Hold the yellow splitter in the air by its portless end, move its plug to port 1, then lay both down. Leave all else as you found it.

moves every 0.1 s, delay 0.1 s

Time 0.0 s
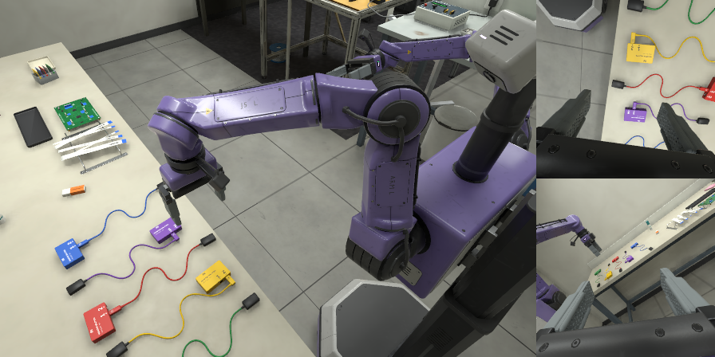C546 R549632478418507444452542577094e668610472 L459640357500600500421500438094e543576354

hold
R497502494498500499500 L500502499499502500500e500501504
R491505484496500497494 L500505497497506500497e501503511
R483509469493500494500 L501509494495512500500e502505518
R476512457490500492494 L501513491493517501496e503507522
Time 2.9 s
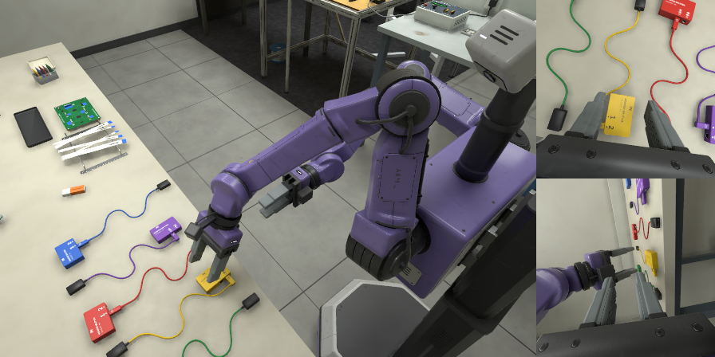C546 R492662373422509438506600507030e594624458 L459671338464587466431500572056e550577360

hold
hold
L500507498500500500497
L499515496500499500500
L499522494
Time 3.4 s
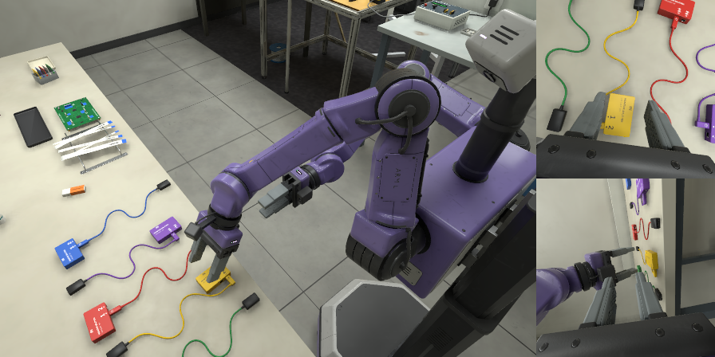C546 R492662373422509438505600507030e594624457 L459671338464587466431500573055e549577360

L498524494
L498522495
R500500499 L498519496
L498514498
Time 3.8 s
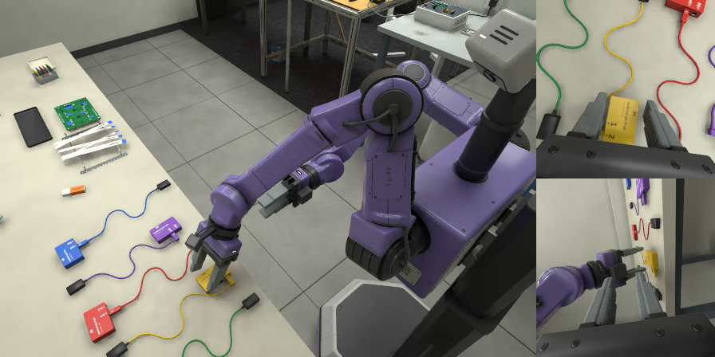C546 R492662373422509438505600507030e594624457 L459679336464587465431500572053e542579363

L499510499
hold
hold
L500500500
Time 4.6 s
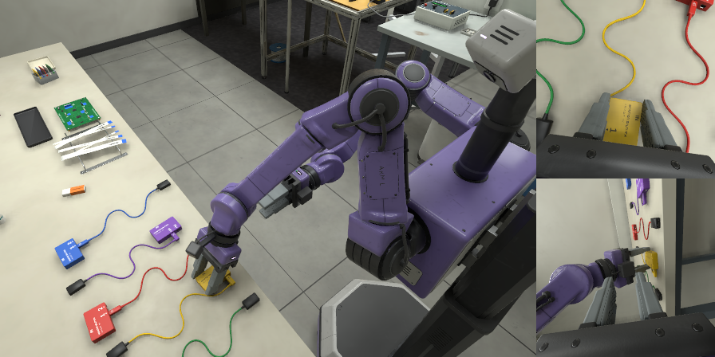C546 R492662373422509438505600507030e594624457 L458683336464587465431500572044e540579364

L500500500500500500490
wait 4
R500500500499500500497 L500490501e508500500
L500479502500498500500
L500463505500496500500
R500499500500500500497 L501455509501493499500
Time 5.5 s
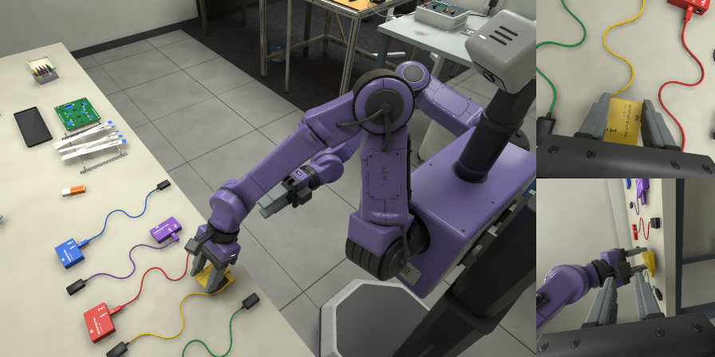C546 R491662373422508438506600507027e594625457 L458679336464587465430500572044e542579364

R494500495 L502459516502487498500
R487501490 L502469523503481496500
R476503482 L501482528503477495500
R470504478500500500496 L500491530503476495500
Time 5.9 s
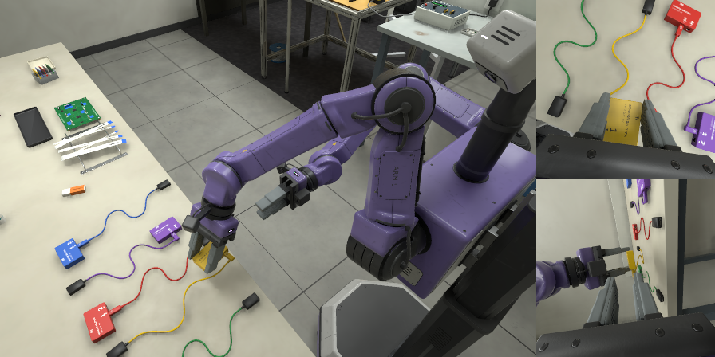C546 R489662371422508438506600507024e592625456 L459666341472588462420500560044e549578363

R470503477 L501496527502478496500
R476502480 L502498522502482497500
R485501488
L501499507501495499500
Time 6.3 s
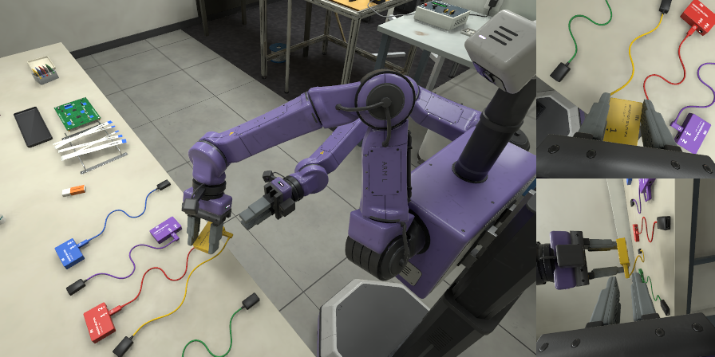C546 R479663364422508438506600507020e585631447 L459665350485590459408503538044e544582370

hold
hold
hold
hold
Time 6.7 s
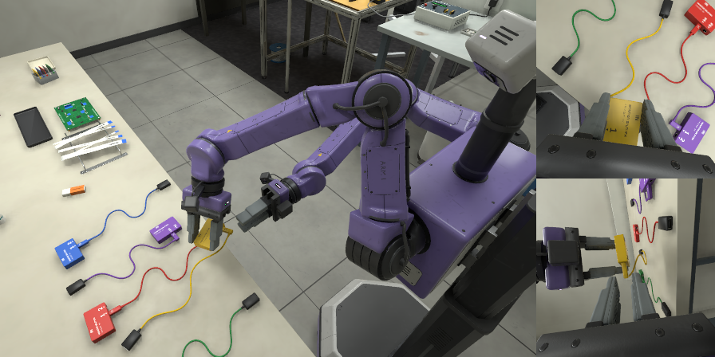C546 R479663363422508438506600507020e584631447 L459664351486590460407503537044e544582370

hold
hold
hold
hold
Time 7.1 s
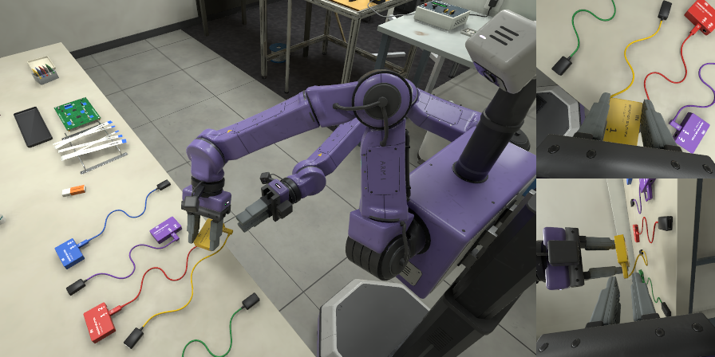C546 R479663363422508438505600507020e584631447 L459664351486590460407503537044e544582370

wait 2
Re500509504
Re501515507
R500500500500500500496e501519508
R496500496e498519502
R491501492501500500500e494513493
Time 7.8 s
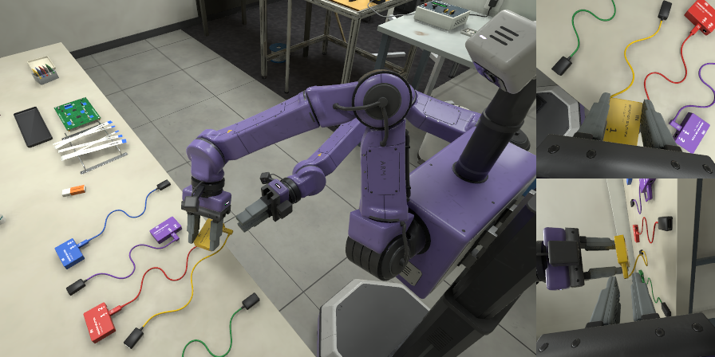C546 R479663363422508438505600507019e584635448 L459665351486590460407503537044e544582370

R486501488e490513486
R483502486
R484501488
R488501491
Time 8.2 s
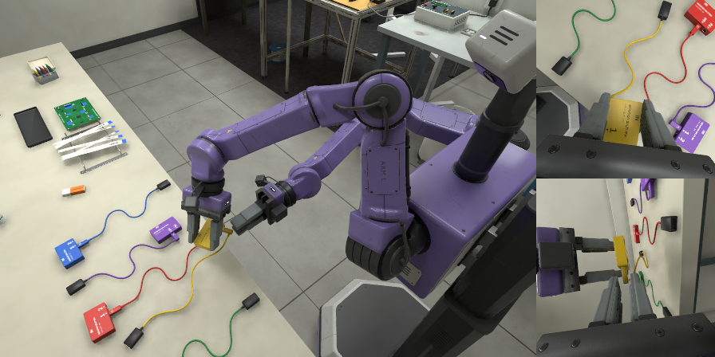C546 R475663360422509438506600508016e582639445 L459664351486590460407503537044e544582370

R493500495
hold
R499500499
R500500500500500500484
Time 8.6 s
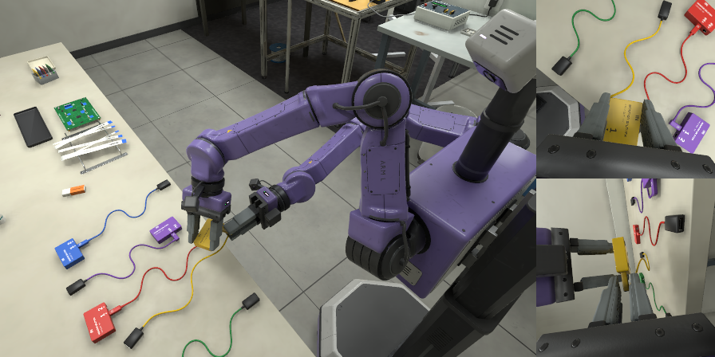C546 R472664358422509438506600507016e580642442 L459665351486590459407503537044e544582370

hold
hold
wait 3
L498500501
L496500501
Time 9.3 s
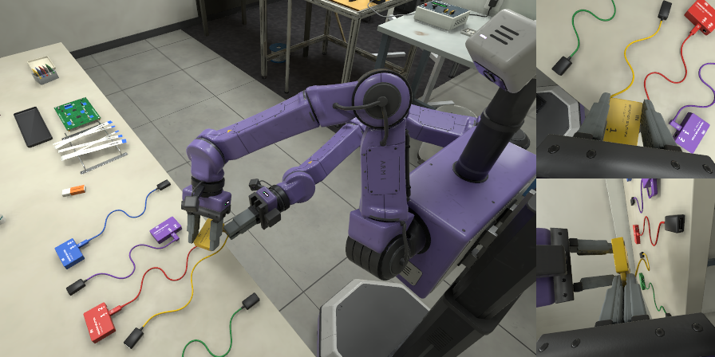C546 R472664358422509438506600508006e580642441 L459664351486590460407503537044e544582370

L494500502
L492500503
L491500503500499501500
L490500504
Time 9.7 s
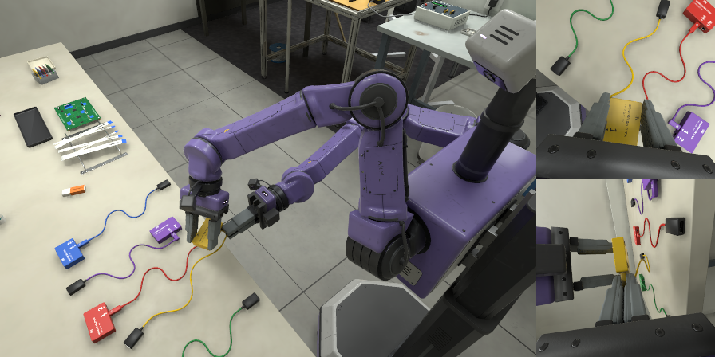C546 R471664358421509439506600508006e580642441 L458665352487591460408504538044e542582370

L491500503
hold
hold
hold
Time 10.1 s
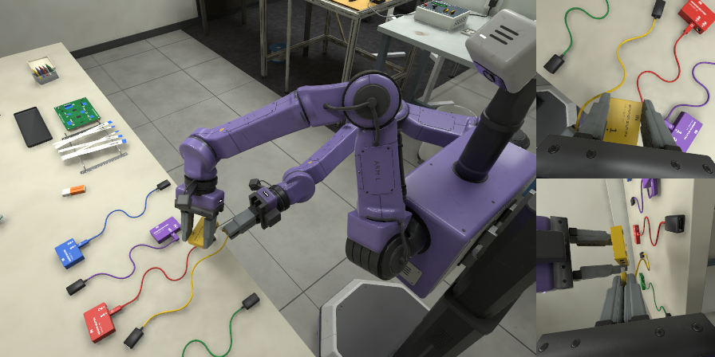C546 R472664358422509438506600508006e580642442 L455665352487590460407503537044e540582370

hold
L503499504
L505499508e506502504
L507498511e507503505
L507498510e507502504
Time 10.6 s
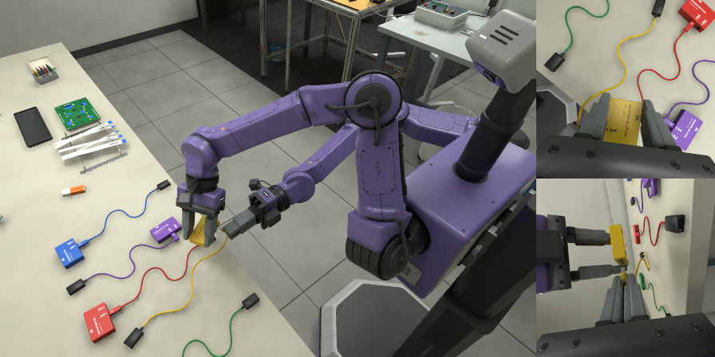C546 R472664358422509438506600508006e580642442 L456664354486590459407503537044e541582371

L506498506e506501502
L506499502e505499500
L506500499501500499500e505499499
L507500498
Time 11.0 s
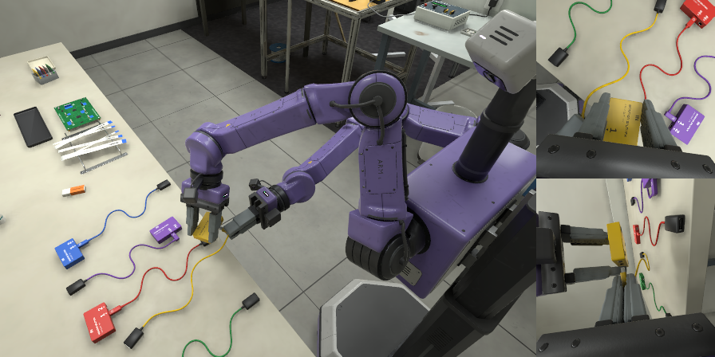C546 R472664358422509438506600508006e580642442 L458664356486590459407503537044e543583372

L507499497
L506499497500500500500
L505499498
hold
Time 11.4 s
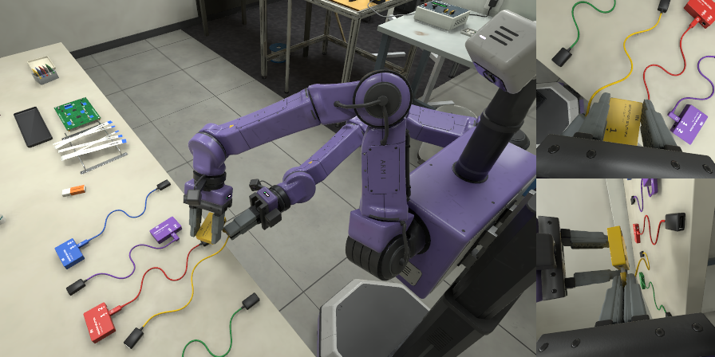C546 R472664357422509438505600508006e580642442 L460664355486591460407502537044e545583371

hold
hold
L505500498
L507500497
L511500496
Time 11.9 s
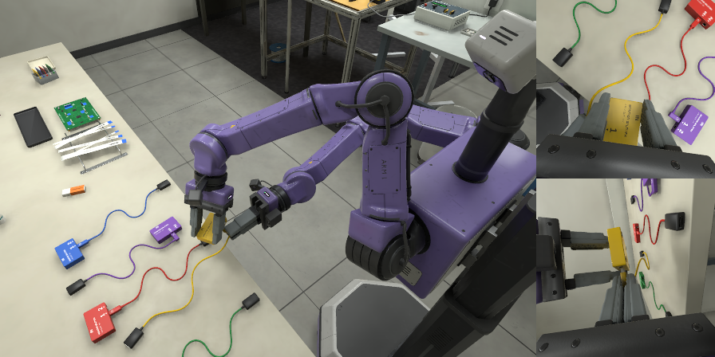C546 R472664357422509438505600508006e580642442 L460664355486591460407502537044e546583371

L512500496500501498500e506495491
L512500496e504493488
L510500497e501493487
Le500495491
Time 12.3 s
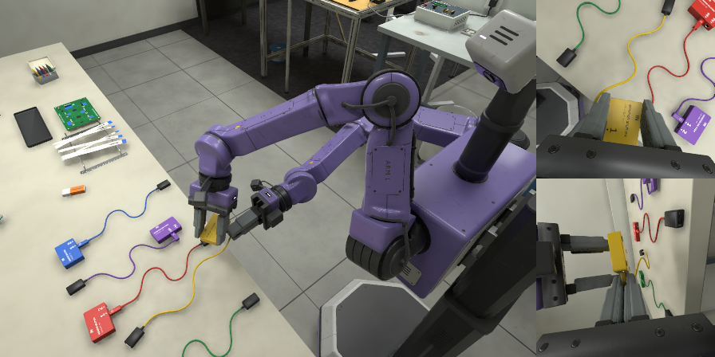C546 R473664357423509437505600508006e580642442 L462664354485591461407501536044e547581369

L506500498
L502500500
L497500502
L494501503
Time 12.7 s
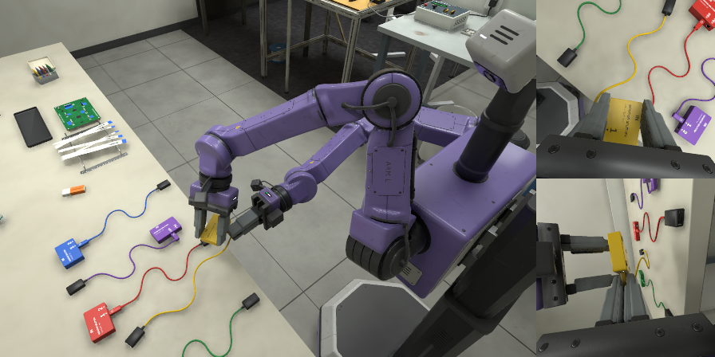C546 R473664357423509437505600508006e580642442 L462664354486591461407501537044e546581368

L492501503
hold
L497500501500500501500
L498499501
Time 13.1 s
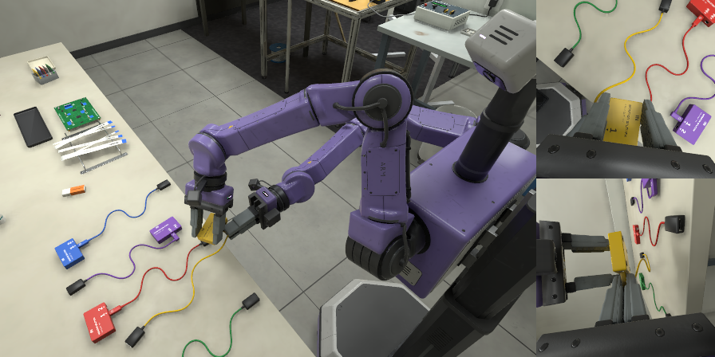C546 R471664358422509438506600508006e580642441 L460664355488591460407504537044e544581368

hold
hold
hold
R502500500500500500510 L499500500
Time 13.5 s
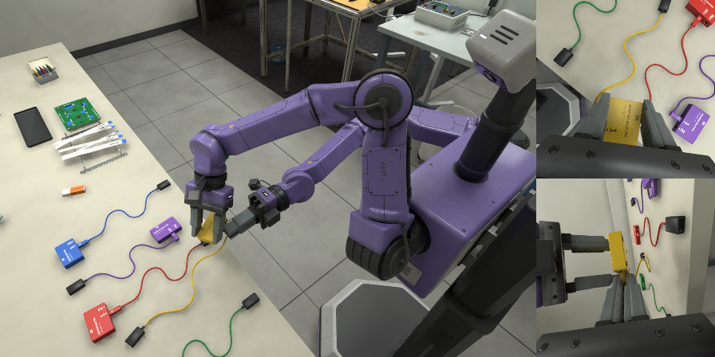C546 R471664358422509439506600507006e580642441 L460664355487591460407503537044e544581368

R502500500500500500507
hold
R500500500
R503499502
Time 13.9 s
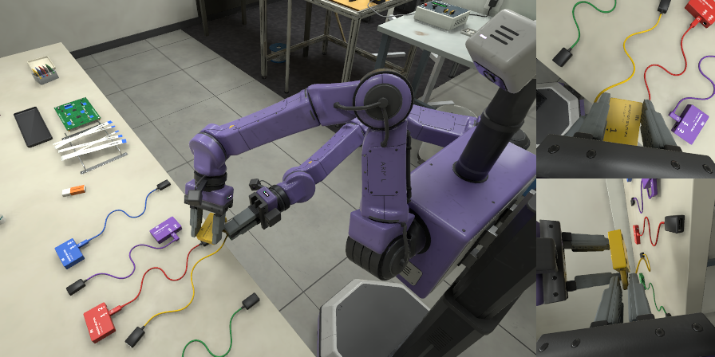C546 R472664358422509439506600507013e580642442 L460664355486591460407502537044e544581368

R509498507
R519497515
R530497523
R538495529 L500501497499502500500
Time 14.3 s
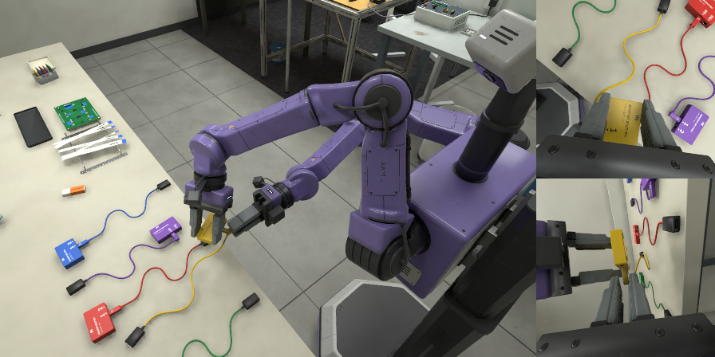C546 R475663361422509439506600508013e581640444 L460664355487591460407502537044e544581368

R544495533 L500505491499506501500
R542495531 L499511482498512502500
R536496526 L498516473498517503500
R525497517500499500520 L497519468497521504500
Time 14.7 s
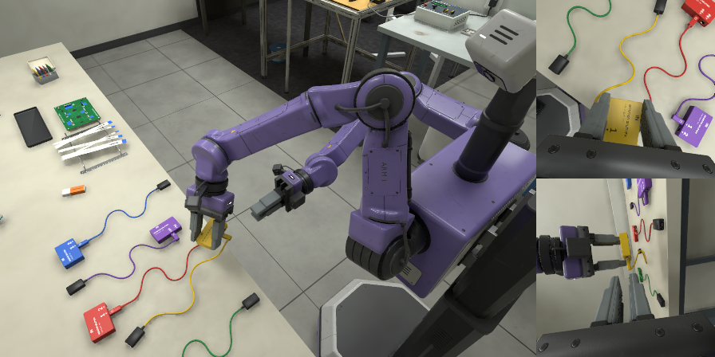C546 R488662371421509439506600507013e590632456 L459666352483590460410502544044e544580368

R514498509 L497521465497522504500
R505499503500499500521 L497523466497521504500
R501499501500500500500 L498525470497519504500
R500500500500500500520 L499526478498515503500
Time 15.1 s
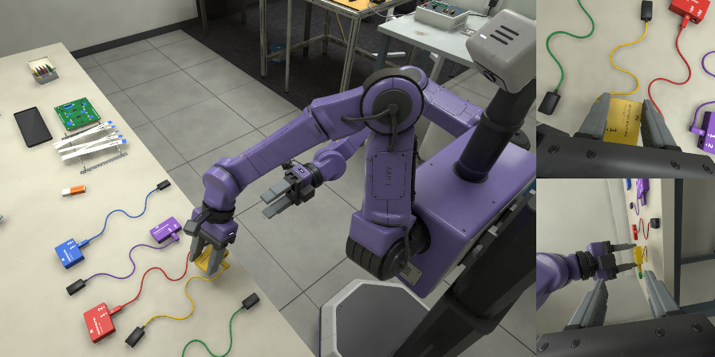C546 R493661375422509438506600507054e596631462 L458674340470588463423500564044e545578362

L500524487
R500500500500500500521 L500519494
R500500500 L500514498500502500500
L500509499
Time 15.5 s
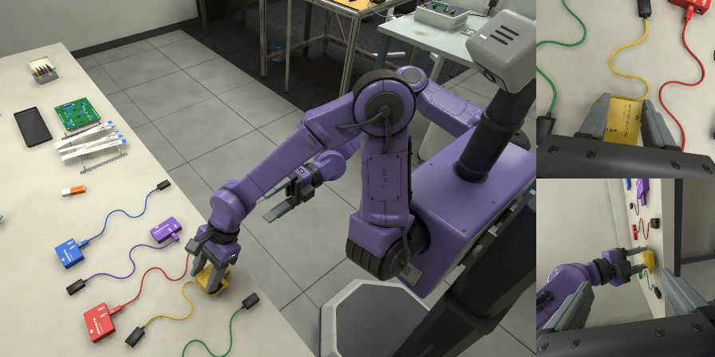C546 R493661375422509439506600508094e596630462 L458681336464587466430500572044e541578361

hold
hold
hold
hold
L500501500500500500510
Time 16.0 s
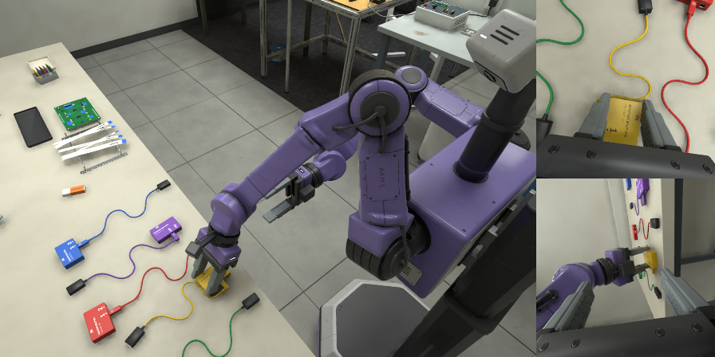C546 R493661375422509439506600508094e596630462 L458683336464587466431500573044e540578362

L500501500500500500509
hold
hold
L501496500
L501490500
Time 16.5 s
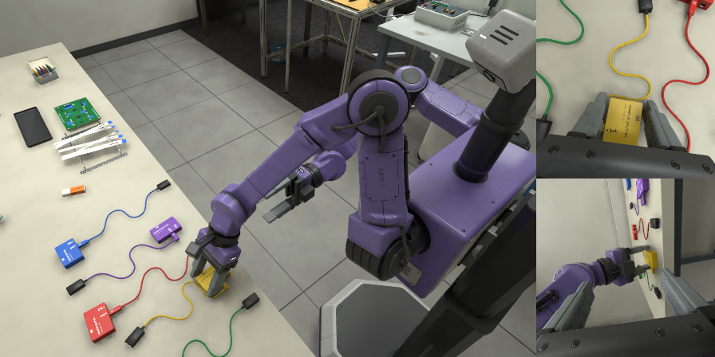C546 R493661374422509439506600508094e595630462 L458683336464587466431500573053e540579362

L500481502
L499470504
L496461509500500500521e522496491
L492453515e522498497
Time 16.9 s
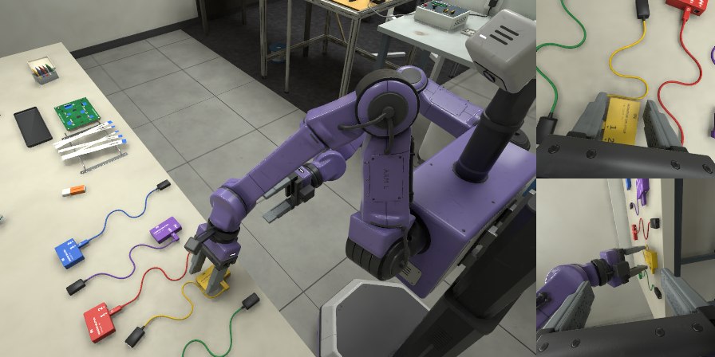C546 R493661374422509439506600508094e596630462 L458676337464587466431500573053e545577359

L489454519500500500529e517501503
L488459519e512502505
L491471514e506502505
Le503501503
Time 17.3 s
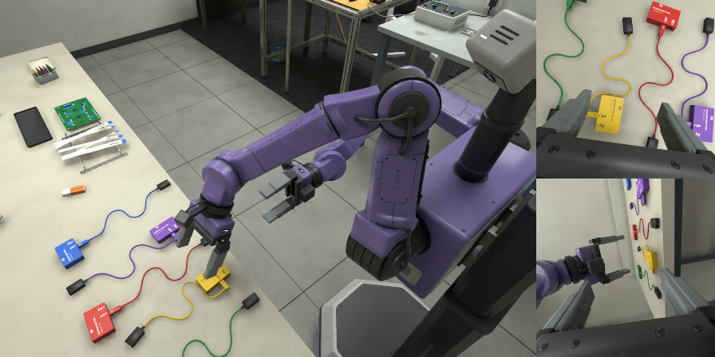C546 R493661375422509439506600507094e596630462 L455662342464587466431500573093e550577360

hold
hold
L500499500
hold
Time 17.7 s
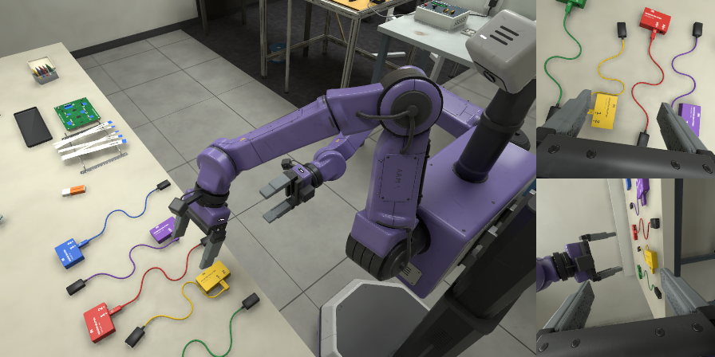C546 R493661374422509439506600508094e596630462 L454659343464587466431500573093e550577360

hold
hold
hold
hold
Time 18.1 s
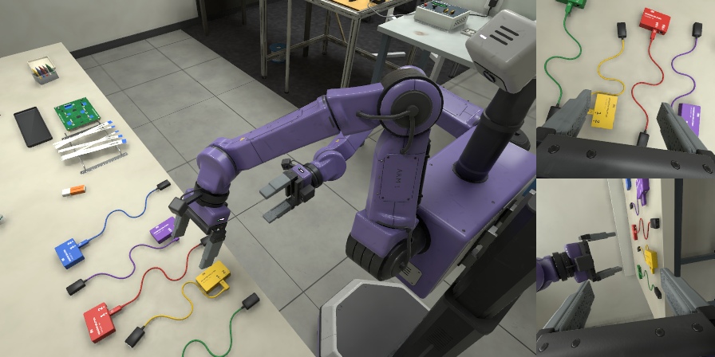C546 R493661374422509439506600508094e596630462 L454659343464587466431500573093e551577360

hold
hold
hold
hold
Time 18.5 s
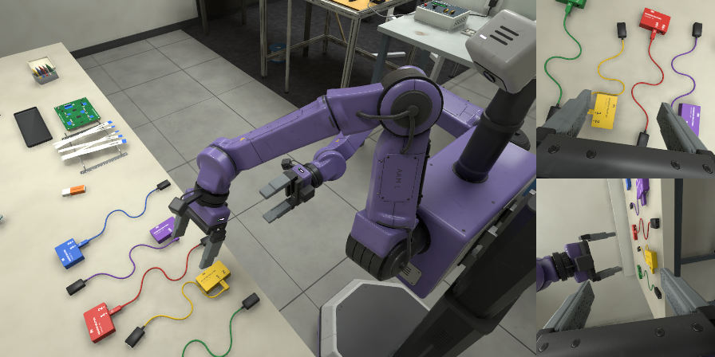C546 R493661374422509439506600508094e596630462 L454659343464587466431500573093e551577360

done
